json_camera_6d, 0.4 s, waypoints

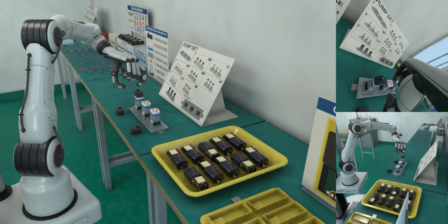R -161 -106 1332, 17 98 11, 97 -14 -21, 29, tips 23 31 156, 23 102 158, 8 62 105, -14 57 94, -30 55 85. Base. Camera 585, -2 -91 -42
{"arm": {"position": [-0.161, -0.106, 1.332], "rotation": [0.190, -0.143, 0.971, 0.968, -0.141, -0.210], "gripper": 0.029, "thumb": [0.023, 0.031, 0.156], "index": [0.023, 0.102, 0.158], "middle": [0.008, 0.062, 0.105], "ring": [-0.014, 0.057, 0.094], "little": [-0.030, 0.055, 0.085]}, "base": [0.000, 0.000, 0.000]}

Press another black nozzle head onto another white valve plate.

{"arm": {"position": [-0.185, -0.084, 1.334], "rotation": [0.559, -0.249, 0.791, 0.820, 0.022, -0.572], "gripper": 0.029, "thumb": [0.023, 0.031, 0.156], "index": [0.023, 0.102, 0.158], "middle": [0.008, 0.062, 0.105], "ring": [-0.014, 0.057, 0.094], "little": [-0.030, 0.055, 0.085]}, "base": [0.000, 0.000, 0.000]}
